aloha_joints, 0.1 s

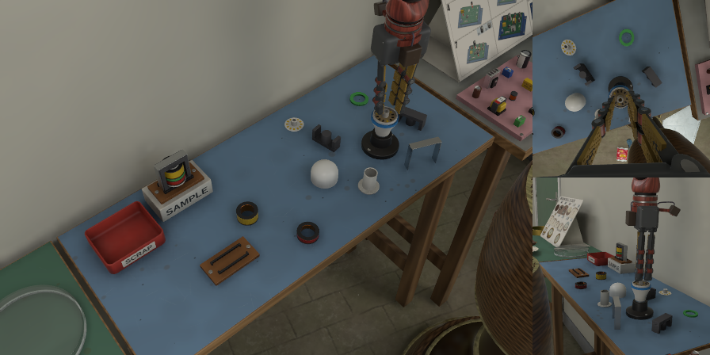R joints -3 32 -8 134 0 21 -155, 480 22 128, 1 0 -100, -37 -93 0, 26. Torso joints 269. Camera 2 758 927, 49 -41 -77, -68 -74 -3
[-0.047, 0.566, -0.141, 2.332, 0.001, 0.372, -2.712, 0.20, 0.269]

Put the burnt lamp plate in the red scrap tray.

[-0.046, 0.574, -0.136, 2.330, 0.001, 0.361, -2.713, 0.19, 0.269]
